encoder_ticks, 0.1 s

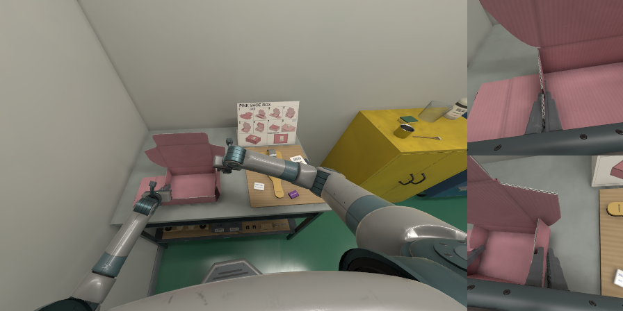R joints 44 23 -68 106 30 -79 79, 604 -13 159, 43 23 -87, -7 -96 -28, 8. L joints 1 27 -20 95 7 -40 25, 622 306 21, 75 -5 -66, -7 -100 0, 2. Torso joints 913. Base. Head -8 50. Camera 127 -13 834, 64 -9 -77, -14 -99 0
2546,2309,1275,3256,2388,1146,2943,8,2061,2352,1820,3125,2127,1591,2331,2,913,0,0,2048,1956,2617

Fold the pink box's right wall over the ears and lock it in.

2540,2261,1230,3223,2253,1143,2989,31,2049,2339,1827,3097,2102,1647,2333,0,913,0,0,2048,1956,2617
